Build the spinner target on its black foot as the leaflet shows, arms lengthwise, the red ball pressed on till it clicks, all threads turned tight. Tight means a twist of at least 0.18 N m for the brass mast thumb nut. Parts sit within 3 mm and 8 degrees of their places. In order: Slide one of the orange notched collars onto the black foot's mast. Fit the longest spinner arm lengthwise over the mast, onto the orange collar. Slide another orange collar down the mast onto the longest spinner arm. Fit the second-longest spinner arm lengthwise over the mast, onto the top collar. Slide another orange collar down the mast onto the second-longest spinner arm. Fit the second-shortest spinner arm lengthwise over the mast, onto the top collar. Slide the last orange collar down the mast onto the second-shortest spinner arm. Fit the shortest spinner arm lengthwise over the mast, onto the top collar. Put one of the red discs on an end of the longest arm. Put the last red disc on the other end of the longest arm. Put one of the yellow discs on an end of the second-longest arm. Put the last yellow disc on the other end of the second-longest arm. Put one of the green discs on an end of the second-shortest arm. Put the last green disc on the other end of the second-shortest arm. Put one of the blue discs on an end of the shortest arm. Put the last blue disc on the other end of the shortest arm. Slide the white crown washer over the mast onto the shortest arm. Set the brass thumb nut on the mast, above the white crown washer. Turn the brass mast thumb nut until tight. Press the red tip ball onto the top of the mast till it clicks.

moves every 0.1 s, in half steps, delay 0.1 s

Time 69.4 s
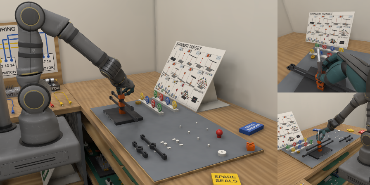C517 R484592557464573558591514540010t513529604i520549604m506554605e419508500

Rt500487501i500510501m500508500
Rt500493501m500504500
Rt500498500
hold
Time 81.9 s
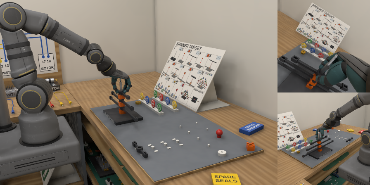C517 R483590557493596527596499529018t512523604i520554605m505554605e401509501

Rt500494500i500506500m500506500
Rt500495500i500506500
hold
hold
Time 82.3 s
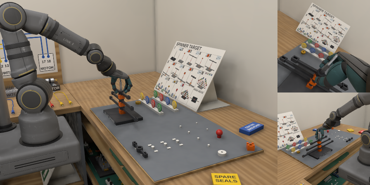C517 R483590557493596526596499529028t512519604i520559606m505560605e401509501

R505494490
R508482477
R518472462502502500500m501500500
R529468447502506500500
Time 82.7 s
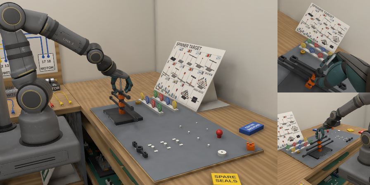C517 R483589556493596527596499529031t512518604i520561606m505561605e401509501

R548474438504516500500
R569484432504530500500
R581494432504538502500
R589500432504542504500
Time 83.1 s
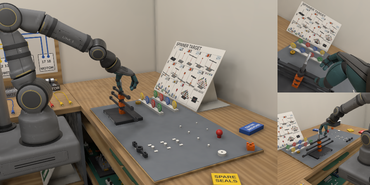C517 R491584546496596529598498520031t512517604i520561606m506561605e401509500

R589500432501542506500
R589500434501542506500
R589500434499542506500
R589502434497544506500
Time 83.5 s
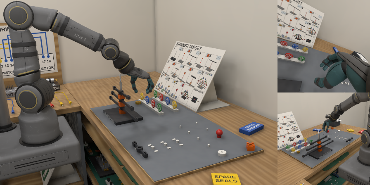C517 R507584533500595531600502494031t512517604i520561606m506561605e411507502

R589502434497544506500
R589502434498544502500
R587506434498542498500
R587510436499542494500
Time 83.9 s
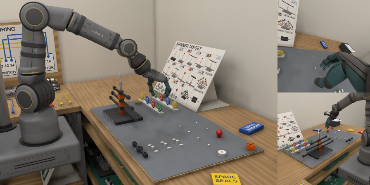C517 R523584521504595530594506467031t512517604i520561606m506561605e425508499

R584512438501542490500
R580514440501542486500
R576516441504540482500
R574518445506538480500
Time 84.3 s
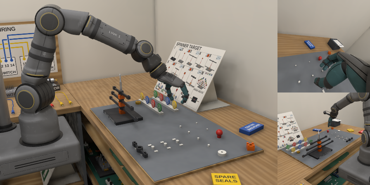C517 R539586509516595527583502444031t512517604i520561606m506561605e437511495

R574522447508538479500
R571524449508536477500e552530505
R569524449511536475500
R567524450511534475500
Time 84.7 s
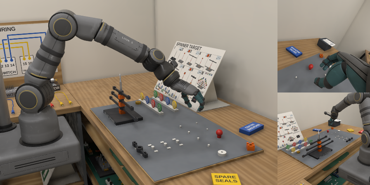C517 R552590499533591525567496425031t512517604i520561606m506561605e447516496

R567526450512536477500
R569526451512536479500
R571528449514536481500
R574528447512538481500
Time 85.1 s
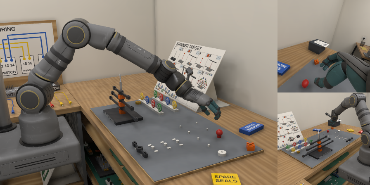C517 R565594489551583522547494412031t512517604i520561606m506561605e457523497

R576528447512538483500
R576528447511538487500
R563530456509532491500
R545532468507524495500
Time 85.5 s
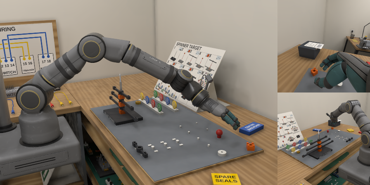C517 R579599479563576514525498403031t512517604i520561606m506561605e468536497

R526526484504514496500
R513514493
hold
hold
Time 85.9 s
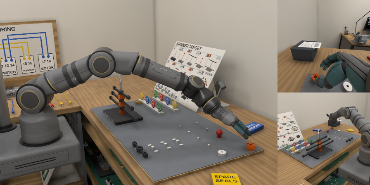C517 R585604474566574510514500401031t512517604i520561606m506561605e474547496

hold
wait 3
R498498502
hold
hold
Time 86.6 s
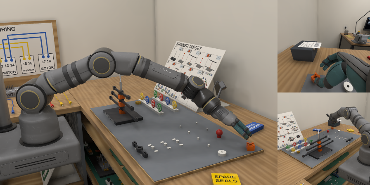C517 R585604474566574510514500401031t512517604i520561606m506561605e474547496

hold
R507514495
R513528491
R519540490
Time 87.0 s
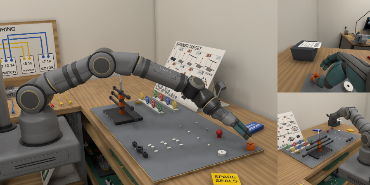C517 R586605474566574510514500401031t512517604i520561606m506561605e474547497

R521540494500502500500
R519536496
R516530500
R510518501
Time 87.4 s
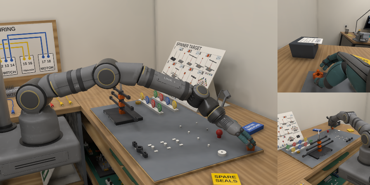C517 R589612473566575509513500401031t512517604i520561606m506561605e477556496

R504508500
hold
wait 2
Rt501502500i500496500m500497500
Rt501505500i500494500m500495500
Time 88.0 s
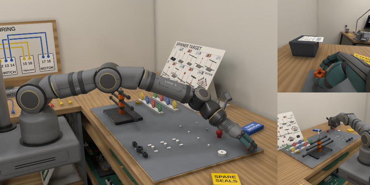C517 R590614473566574509513500401031t512517604i520561606m506561605e478560496

Ri500494500
Rt500504500i500494500m500495500
Rt500503500i500494500m500495500
Rt500498500i500499499m500495500
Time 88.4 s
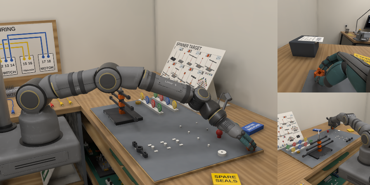C517 R590614473566574509513500401022t513521604i520556606m506556605e478560496

Rm500495500
Rt500504499i499496499m499499499
Rt501513497i499492498m499498498
Rt501519495i499490498m499495497
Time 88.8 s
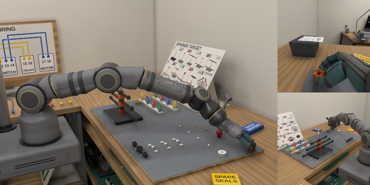C517 R590614473566574509513500401020t513519604i520554605m506552605e478560496

R500496500t502519495i499490497m500493497
R498480502m500491497
R495460506500496500500t501515495i499494498
R474444522498486500500t501512496i499495498m499491496
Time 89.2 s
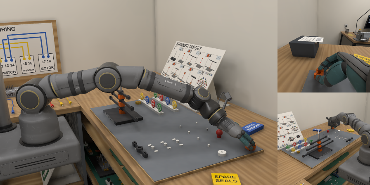C517 R590613473566574509513500401015t513524604i520549605m506554605e478559496

R450442539496474500500t501510497i499496499m499492496e453380503
R426448555494464503500m499491496
R418454562489458505500t501513497i499495499
R417460564485458509500t500514496i499494498m500491496
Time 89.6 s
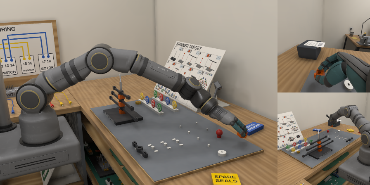C517 R583603479565575516526498404015t513524604i520549605m505553605e471541497

R419462564483460508500t500515496
R423462563481460510500m500490496
R424462561479460512500
R426462559479462514500
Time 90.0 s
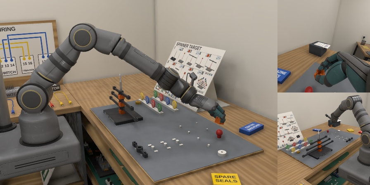C517 R568596491556579524550490414014t513524604i520549605m506553605e458524501

R426462561480462516500
R423462563482462516500
R422460563484460517500
R419458566488458517500t500516495m499488495
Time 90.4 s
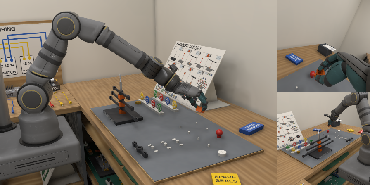C517 R554589502543587525570486430012t514525604i519546604m506554605e445515501

R419458566492458515500
R419458566498458516500
R419460564505460515500t498515495m499487494
R422462563511460513500
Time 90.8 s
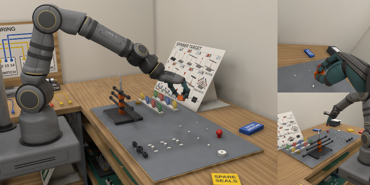C517 R538582514528591529586490451011t514526604i519544603m506554606e431510499

R426464561515462512500i500501501m499486494
R428464559519462508500
R430464561523460506500
R430464561526460505500
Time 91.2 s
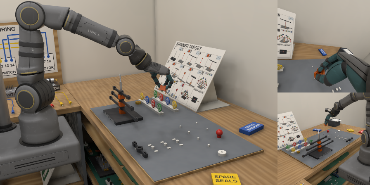C517 R523575525513590541596499472011t514526604i519545604m505554606e418507500

R430464561526460503500
R428466559526460501500
R426468561526458501500
R423472565522458500500t497514495
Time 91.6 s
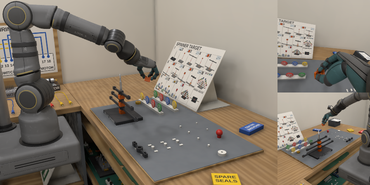C517 R509569536500583556600503496011t514526604i519545604m505554606e409507501

R419476566518456500500
R419478568514456499500
R419482568510456501500e474506499
R434494558506464501500
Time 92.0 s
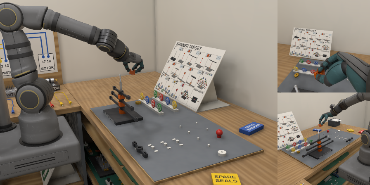C517 R494564548485576563598501522011t514526604i519545604m505554606e402508500

R454508542502474500500
R476512524
Rt496514495
R498502502502498502500
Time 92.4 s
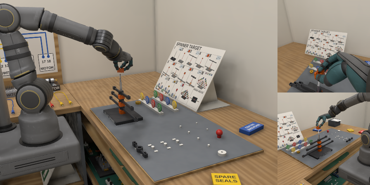C517 R484565557474575561592500539011t513526604i519545604m505554606e400509500

hold
hold
hold
hold
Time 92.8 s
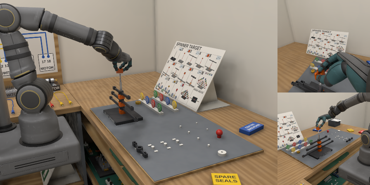C517 R483565557473574562592501539011t512526604i519544604m505554606e400509500

R504500500
hold
R504500498
hold
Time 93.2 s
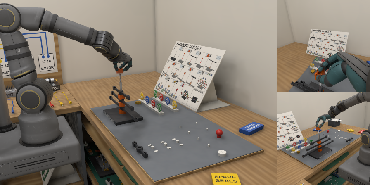C517 R484565557473574562592501539011t511526604i519544604m505554606e400509500

hold
R502500500
hold
R502500500502500498500t499514496i501502501m499485493
R502502498510500499500
R502504496518502500500
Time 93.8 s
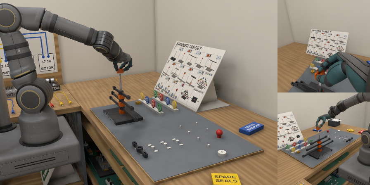C517 R484565557473574562592500539011t512526604i519545604m505554606e400509500

R502504496522502500500
R502504496524502498500
R502504496524502498500t499515495i500499499
R502506496522502500500
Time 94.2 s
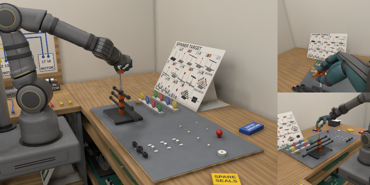C517 R484566557474566571592495538012t511525604i520546605m504554606e402509499

R502510498
R500514500506500501500t499514495i499496498
R500522500
R500530500t497512496m500486493
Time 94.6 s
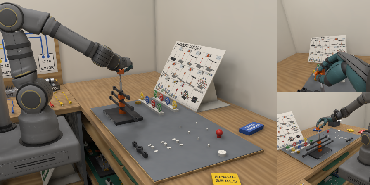C517 R484567557475559577593491536010t513526604i520544603m504554606e404508498

R502532500
R502532500
R502528500
R502526500t497515495i499497499
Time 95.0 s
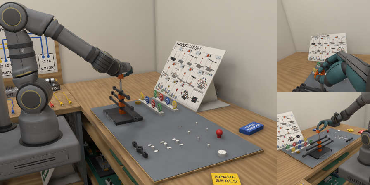C517 R484572557475558577593491537011t512524604i519543603m504553605e407508499

R502520500
R500516500
R500514500
R502506500i499494497m500488495
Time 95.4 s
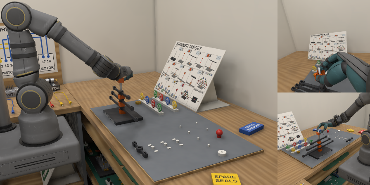C517 R484576557475559577593491537012t512524604i519545604m504553605e410508499

hold
hold
R502496500
R502494500502498500500
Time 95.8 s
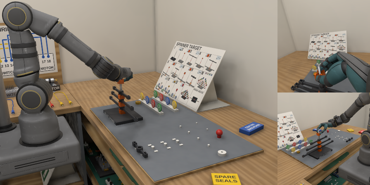C517 R484577557475559577593491537012t512524604i520545603m504553605e410508499

R502494498510492499500
R503498494518488500500
R503502494516488500500t500515495i498493497
R502504496
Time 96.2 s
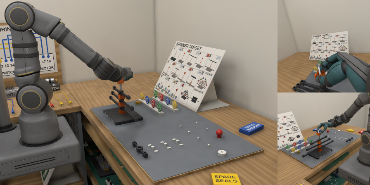C517 R484576557472555579591489540012t511524604i520545603m504553605e413507499

R502506496
R502510498
hold
R500506498t498515496i499492497m501489496
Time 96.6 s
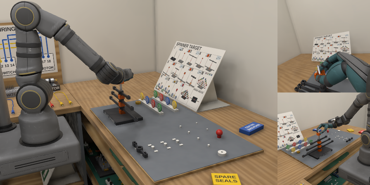C517 R484577556470552580590487542012t513524604i519545604m504552605e417507499

hold
hold
Ri498491496m499490495
hold
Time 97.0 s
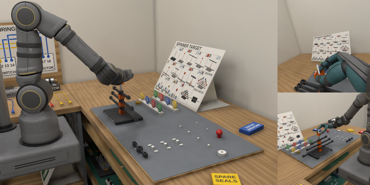C517 R484577556470552580590487542013t513523604i520545604m506552605e417507499

R500498500
R500494500
R502492500
R502494500498500502500
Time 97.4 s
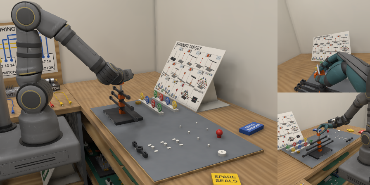C517 R484577556470552580590488542013t513523605i520545604m506552605e417508499

R502500498
R502502498t498517495m499492497
R502508498
R502510498
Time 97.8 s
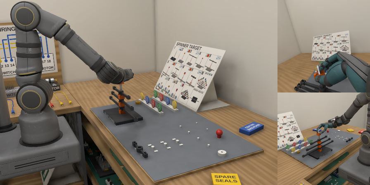C517 R484577556469552579590489542012t513523605i519544604m505552605e417507499

R502510500
R502508500
hold
hold
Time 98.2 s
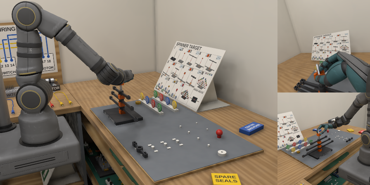C517 R484578556470552580590489542012t513523605i519544604m505552605e418508499

hold
Ri498491496
R502504500
hold
R502500502
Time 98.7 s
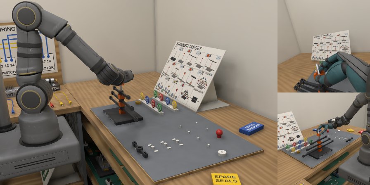C517 R485578556469552580590489542012t513523605i519544603m505552605e418508499

R502500500
hold
R500498500
R498500500
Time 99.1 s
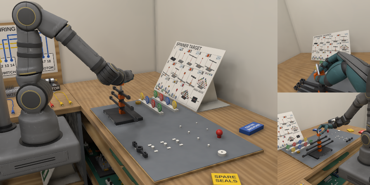C517 R485578556469552580590489542012t513523605i519544603m505551605e418508499

R500502500
R500504498
R500506500
hold
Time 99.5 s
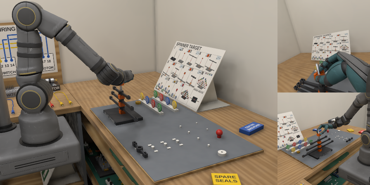C517 R485578556470552580590489542012t512523605i519544604m505552605e418508499

R500504498
R500504498
R500506498
hold
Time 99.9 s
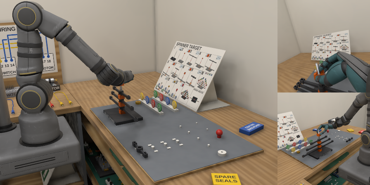C517 R485579556470552580590489542012t513523605i519544604m505552605e418508499

R502506500
R502506500
R502508500
R502508500500500498500
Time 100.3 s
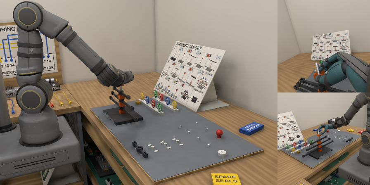C517 R485579556470552580590489542012t513523605i519544604m505552605e419508499

hold
R502506500
R502508500
hold
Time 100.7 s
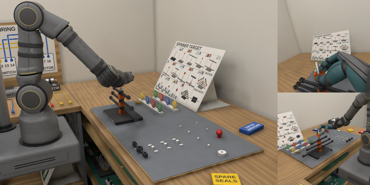C517 R485580556470552580590488542012t513523605i519544604m505552605e419508499

R502508500500502500500
Rm501493497
R502508500
R502508500500500500500
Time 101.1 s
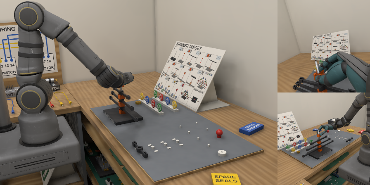C517 R485580556471552580590488541012t513523605i519544603m506552605e420508499

R500506500
Rt497517495m499494498
R502504500500500500500
R502500500
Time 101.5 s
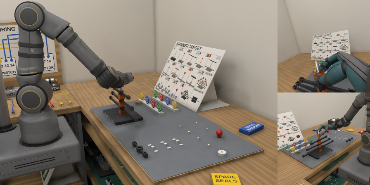C517 R485580556471552580590487541012t513523605i519544604m506552605e420508499

hold
hold
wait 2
R502520500
R502538500498500500500
